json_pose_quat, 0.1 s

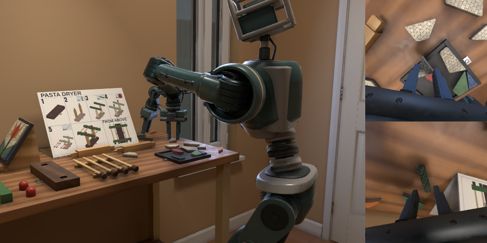R 704 -222 51, 30 5 -95, -20 98 -1, 31. L 455 -95 70, 0 0 -100, -97 -25 0, 28. Base. Camera -357 1195 405, 50 -85 -17, -86 -51 0
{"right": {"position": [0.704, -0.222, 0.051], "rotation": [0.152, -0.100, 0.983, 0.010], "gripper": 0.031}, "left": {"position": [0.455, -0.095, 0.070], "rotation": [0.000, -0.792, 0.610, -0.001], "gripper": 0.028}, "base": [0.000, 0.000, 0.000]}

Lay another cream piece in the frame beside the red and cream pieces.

{"left": {"position": [0.445, -0.098, 0.067], "rotation": [0.002, -0.736, 0.677, 0.003], "gripper": 0.018}}
